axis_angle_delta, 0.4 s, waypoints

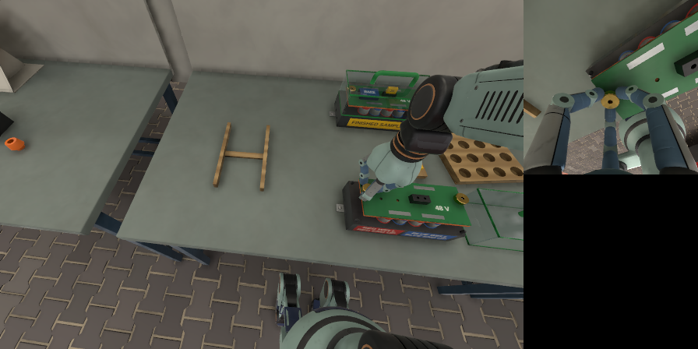R 304 -15 964, -1 0 -100, -89 -46 1, 24, tips 0 -20 146, 17 7 147, -19 10 147. Base. Camera 45 218 1417, 50 6 -86, 12 -99 0

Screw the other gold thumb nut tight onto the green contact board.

position: 0.0 0.0 0.0; rotation: 0.00 0.00 1.00 52.3; gripper: 3.7; thumb: 0.0 -0.7 0.0; index: 0.7 0.6 0.0; middle: -0.4 0.3 0.0
